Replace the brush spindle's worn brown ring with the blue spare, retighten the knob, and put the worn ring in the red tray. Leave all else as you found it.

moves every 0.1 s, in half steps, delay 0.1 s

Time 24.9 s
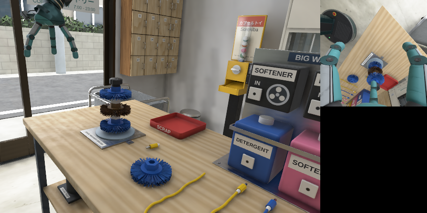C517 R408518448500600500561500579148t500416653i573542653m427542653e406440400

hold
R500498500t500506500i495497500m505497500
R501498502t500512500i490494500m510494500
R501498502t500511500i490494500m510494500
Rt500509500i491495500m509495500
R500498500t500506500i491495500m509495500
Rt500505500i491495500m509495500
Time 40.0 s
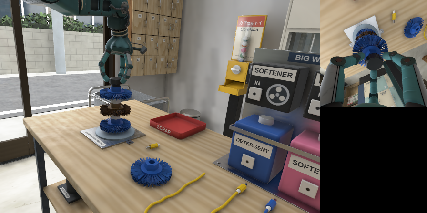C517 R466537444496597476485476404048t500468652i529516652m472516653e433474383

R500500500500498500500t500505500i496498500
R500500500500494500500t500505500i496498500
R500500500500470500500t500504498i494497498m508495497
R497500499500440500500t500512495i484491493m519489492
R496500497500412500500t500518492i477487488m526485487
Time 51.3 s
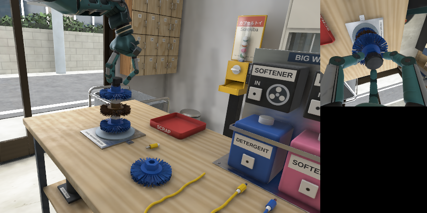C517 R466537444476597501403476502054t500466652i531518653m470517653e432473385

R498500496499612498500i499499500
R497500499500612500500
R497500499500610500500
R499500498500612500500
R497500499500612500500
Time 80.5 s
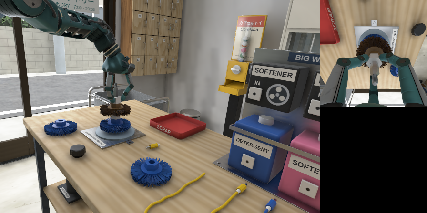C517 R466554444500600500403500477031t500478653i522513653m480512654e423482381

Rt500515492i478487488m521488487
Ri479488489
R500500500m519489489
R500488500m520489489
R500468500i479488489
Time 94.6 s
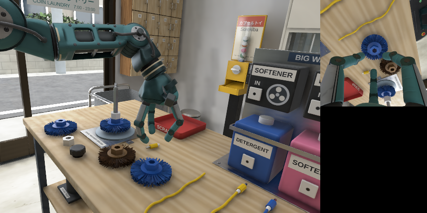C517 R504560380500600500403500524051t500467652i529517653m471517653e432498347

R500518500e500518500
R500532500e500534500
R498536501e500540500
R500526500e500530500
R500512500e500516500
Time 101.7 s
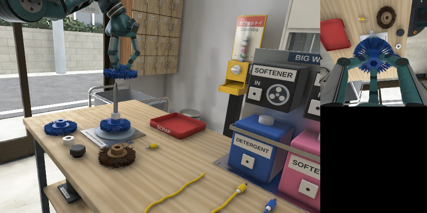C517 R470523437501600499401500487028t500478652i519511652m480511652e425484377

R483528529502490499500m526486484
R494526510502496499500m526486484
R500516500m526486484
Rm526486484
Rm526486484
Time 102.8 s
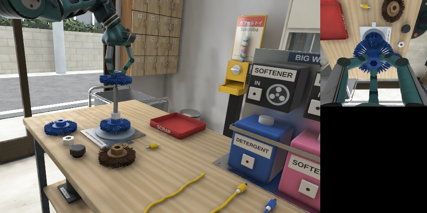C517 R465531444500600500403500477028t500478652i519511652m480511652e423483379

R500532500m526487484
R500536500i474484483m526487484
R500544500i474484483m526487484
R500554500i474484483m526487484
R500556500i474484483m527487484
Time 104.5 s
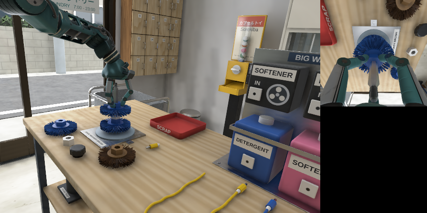C517 R465559443500600500403500477028t500478652i519511652m480511652e424481381

Rt500499500
Rt500498500i501501500m499501500
R500502500500498500500t500498500i501501500m499501500
R500498500t500495500i505503500m495503500
R500476500500502500500t500491500i508505500m492505500
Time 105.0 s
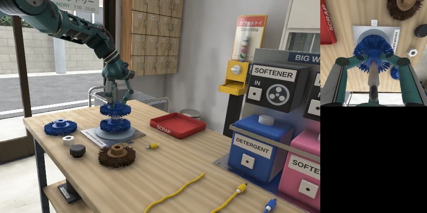C517 R465559443500600500403500475034t500475653i522512653m478513653e424481381

R501452502t500493500i507504500m494504500
R500432500
R500420500
R500414500
R496416497
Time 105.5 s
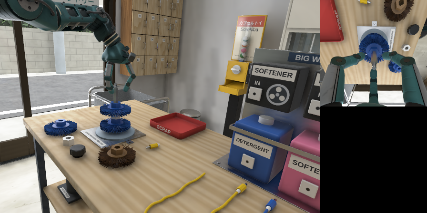C517 R466543444501600500403501476050t500467653i529517653m471517653e422484379

R478426484498496501500
R454444467498492501500
R432472449500488500500
R420500440500486500500
R416520437498486501500
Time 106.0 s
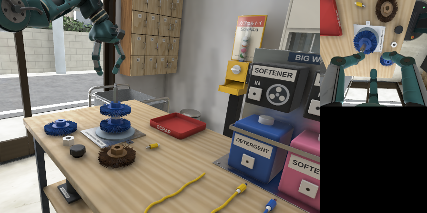C517 R454529435501600501405501470050t500467653i529517653m471517653e417491373

R420532440498486501500
R427550445498486501500
R437566451499488503500
R450582463499492503500
R464592473500494500500
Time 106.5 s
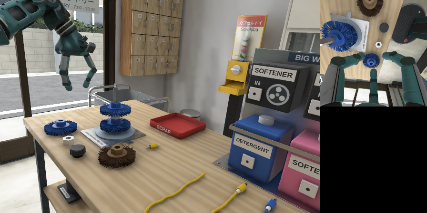C517 R435541420500600500409500458050t500467653i529517653m471517653e406503353

R478598484500496500500
R490598494
R496588497
R499572498
R500552500
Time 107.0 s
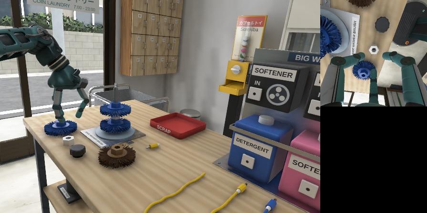C517 R431567417500600500410500456050t500467653i529517653m471517653e403505345

R500532500
R500514500
R500504500
hold
hold
R500520500t500501500i498499500m501499500
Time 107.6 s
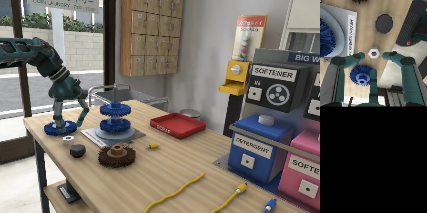C517 R431573417500600500410500456050t500467653i529517653m471517653e403505345

R502542499
R502550499
R501546502
R501538502
R500528500
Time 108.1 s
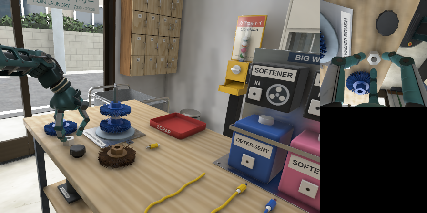C517 R431583417500600500410500456047t500468653i527516653m472516653e404504348

R499516498
R500504500
hold
hold
Rt500506500i495497500m505497500
hold
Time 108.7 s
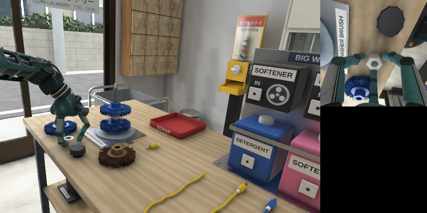C517 R431586417500600500410500456047t500468653i527516653m472516653e404504349

Rt500506500i495497500
Rt500506500i495497500m505497500
Rt500506500i495497500m505497500
Rt500506500i495497500m505497500
Rt500504498i495497498m505497498
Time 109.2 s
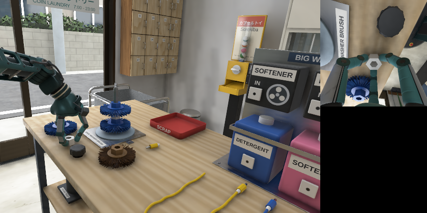C517 R431586417500600500410500456032t500477653i521512653m478513653e404504349

Rt500512494i484491492m515491492
Rt500519490i475486485m525486485
Rt500522489i473484482m527484483
R500488500
R500466500
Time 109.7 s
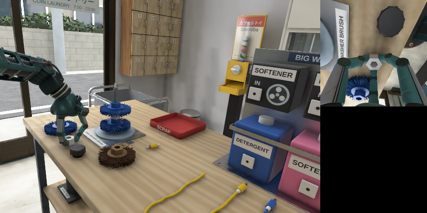C517 R431587417500600500410500456028t500479652i519511652m480512652e404504349

R500440500i474485484
R499416498
R500402500
R500398500
R504396503
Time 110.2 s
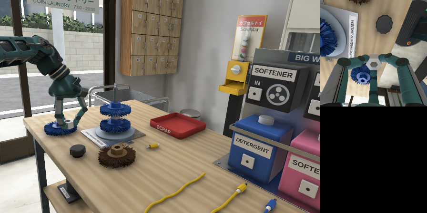C517 R431569417500600500410500456028t500479652i519511652m480512652e403505345

R507398505498502501500
R516402514498504501500
R530406523500506500500
R544416534500508500500
R558432544498510501500
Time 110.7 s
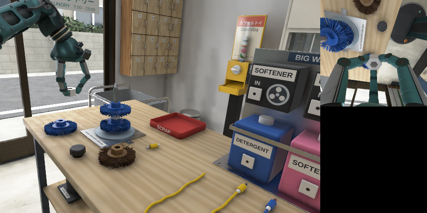C517 R434541420500600501409500459028t500479652i519511652m480512652e405503351

R569448552498512501500
R576464558500514500500
R580478560499514498500
R580486560501516497500
R569500552502514499500
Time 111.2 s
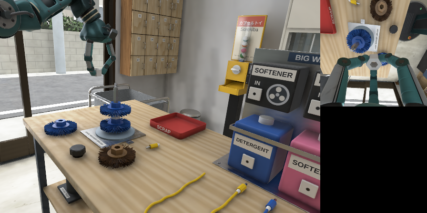C517 R453528434500600499405499470028t500479652i519511652m480512652e416492371

R554520540502510499500
R535530525502506499500
R514530511
R504522503
hold
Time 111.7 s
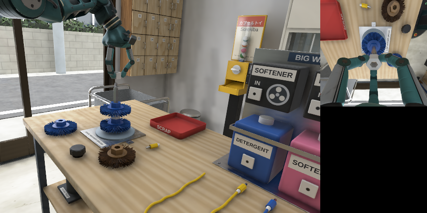C517 R466533444499600500403499477028t500479652i519511652m480512652e423483380

hold
hold
R499510498
R498520496
R498526496
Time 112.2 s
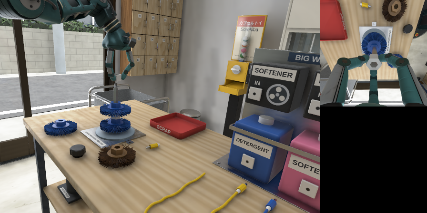C517 R466535444500600500403500477028t500479652i519511652m480512652e423484379

R499528498500498500500
R500528500
R500530500
R500536500
R500544500
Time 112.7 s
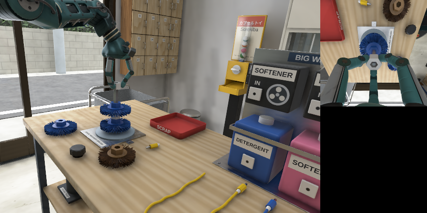C517 R466542443500600500403500477028t500479652i519511652m480512652e423484378

R500546500
R500540500
R500530500
R500520500
R500510500
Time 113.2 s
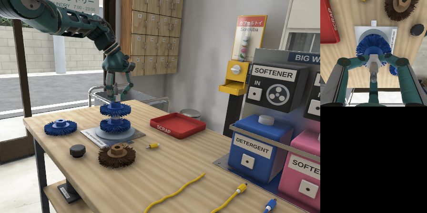C517 R466553443500600500403500477028t500479652i519511652m480512652e423483380

hold
R500500500
hold
Rt500515493i479489489m521489489
Rt500505498i493496497m507496497
Rt500499500i501500500m499500500
Rt500499500
R500502500500498500500t500498500i501501500m499501500
Rt500498500i501501500m499501500
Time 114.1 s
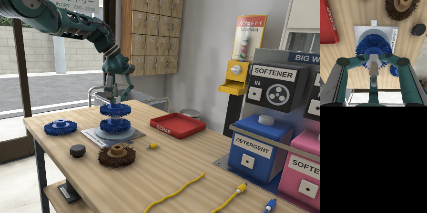C517 R466555443500600500403500476032t500477652i521512653m478513653e423483380

R500498500t500494500i505503500m495503500
R500478500t500491500i508505500m492505500
R500454500500502500500i506504500m494503500
R500434500
R498422501
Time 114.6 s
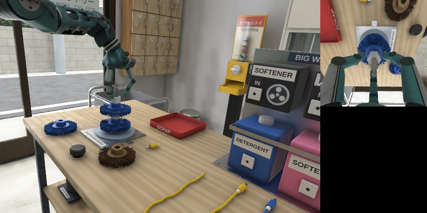C517 R466548443500600500403500477049t500468653i528516653m471517653e423484379

R496416502
R487420502500498500500
R453444501498490501500
R420476500498480501500
R402498501500476500500
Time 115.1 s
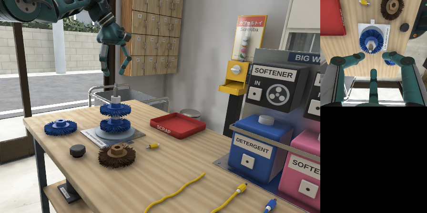C517 R459530444500600500404500471050t500467652i529517653m471517653e421485378

R399508500500476500500
R399516500498476501500
R401524499498476501500
R408536500500478500500
R415548501500480500500
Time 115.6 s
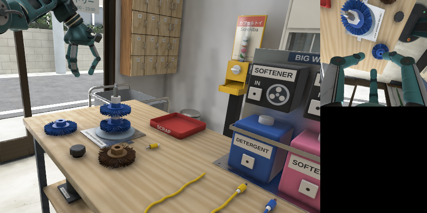C517 R431533444501600500413501450050t500467652i529517653m471517653e408492372

R426564500501482502500
R439576499501486502500
R455586500500490500500
R471590501500492500500
R487580500
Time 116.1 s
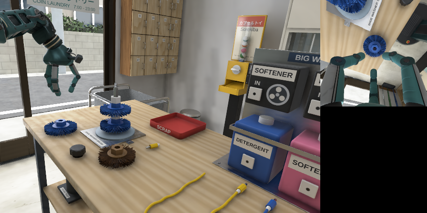C517 R414553443501600500421501439050t500467652i529517653m471517653e400496367

R495566498
R497548499
R500530500
R500514500
hold
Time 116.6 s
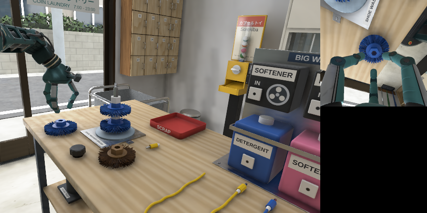C517 R413567443500600500421500438050t500467652i529517653m471517653e399496368

hold
R502522499t500501500i499499500m501499500
R503542501t500504499i494497498m506497498
R503548501t500501500i499499500m501499500
R501546502
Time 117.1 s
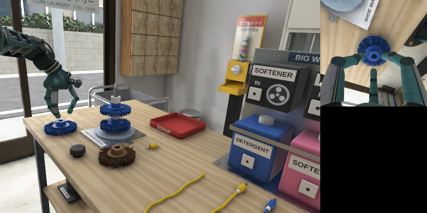C517 R413573443500600500421500438044t500469652i526515652m474515652e399495369

R500540500
R500528500
R500514500
R500504500
hold
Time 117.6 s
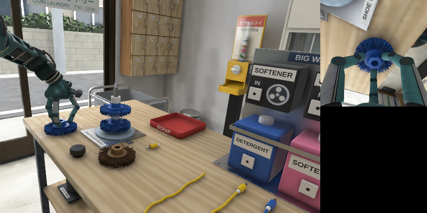C517 R413581444500600500421500438047t500468652i527516653m473516653e399491375

hold
Rt500503500i497498500m503498500
Rt500505500i495497500m505497500
hold
Rt500505500i495497500m505497500
Rt500505500i495497500m505497500
Rt500505500i495497500m505497500
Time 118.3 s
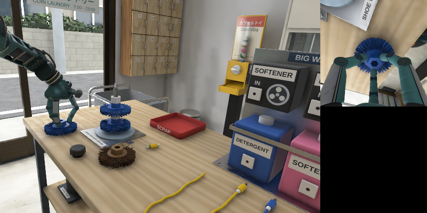C517 R413581443500600500421500438036t500473652i522513653m477513653e399491375

Rt500505500i500500499m500500499
R500500500t500505500i500500499m500500499
Rt500504498i491495496m509495496
Rt500511495i480489491m520489491
Rt500518490i471484484m528484484
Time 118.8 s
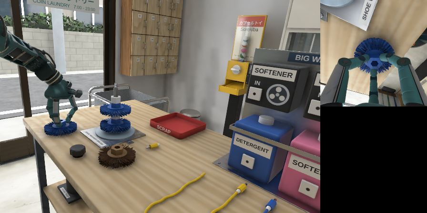C517 R413581443500600500421500438031t500479653i522513653m478513653e399491375

Rt500520490i471484483m529484483
R500496500
R500478500t500519490m528484483
R500454500
R500428500
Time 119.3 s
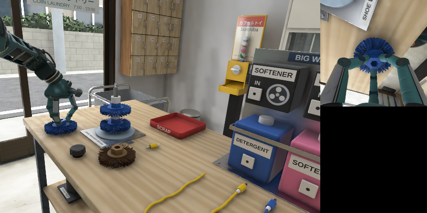C517 R413579443501600500421500438028t500480652i520511652m480512652e399492373

R500410500
R500400500
R500398500
R505398502
R512400501498502501500
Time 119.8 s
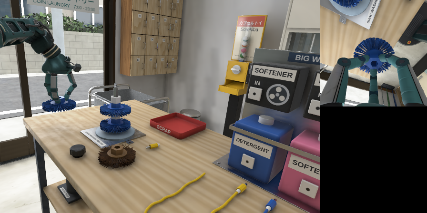C517 R413555443501600501421501438028t500480652i520511652m480512652e399497366

R525402501498506501500
R541410502500510500500
R559422501500514500500
R576436500498518501500
R588454500498522501500i471485483m528485483
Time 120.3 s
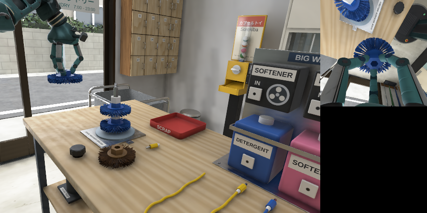C517 R422531443500600500417500444028t500480652i520511652m480512652e403494371

R595470501500524500500i471485483m529485483
R599482501500524500500i471485483m529485483
R601490500500524500500i471485483m529485483
R598492499499524498500i471485483m529485483
R592496500501522497500i471485483m529485483
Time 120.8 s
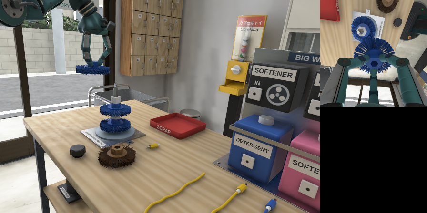C517 R448523444499600500407499463028t500480652i520511652m480512652e415487378

R574512500502518499500i471485483m529486483
R552526501500514500500i471485483m529486483
R527530500i471485483m529486483
R509526500i471486483m529486483
R499516498i471486483m529486483
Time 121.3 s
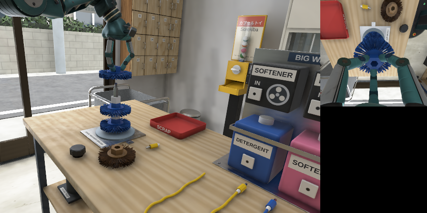C517 R466527444499600500403499477028t500480652i520511652m480512652e423482381

Ri471486483m529486483
Ri471486483m529486483
Ri471486483m529486483
R500500500i471486483m529486483
R502508499i471486483m529486483
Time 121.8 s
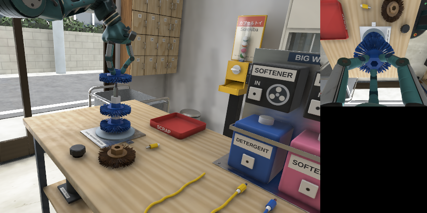C517 R466529444500600500403500477028t500480652i520511652m480512652e423483380

R502518499i471486483m529486484
R501524497i471486483m529486484
R502526499i471486483m529486483
R502528499502500499500i471486483m529486483
R500528500i471486483m529486483
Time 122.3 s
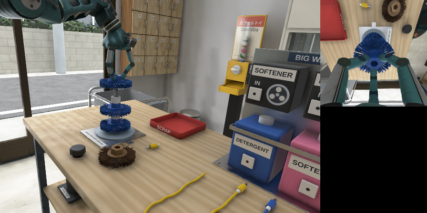C517 R466535444500600500403500477028t500480652i520511652m480512652e423483379

R500532500i471486483m529486483
R500536500i471486483m529487483
R500530500i471486483m529487483
R500522500i471487483m529487483
Ri471487483m529487483
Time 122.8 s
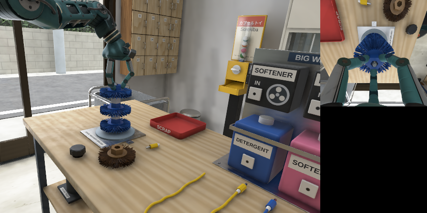C517 R466543444500600500403500477028t500480652i520512652m480512652e423484379

R500502500i470487483m529487483
Ri470487483m529487483
Ri470487483m529487483
Rt500515493i477490489m523490489
R500500500500498500500t500505498i492496497m508496497
Rt500499500i501500500m499500500
Rt500499500
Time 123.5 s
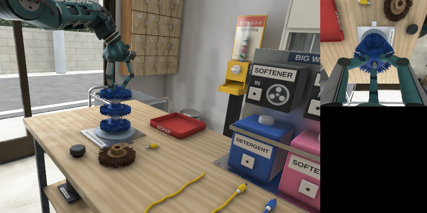C517 R466544444500600500403500477029t500479652i520512653m480512653e423484379

R500502500500498500500t500498500i501501500m499501500
Rt500498500i501501500m499501500
R500498500t500494500i504503500m495503500
R500478500t500488500i510506499m491505499
R500456500500502500500t500487500i511506499m490506499
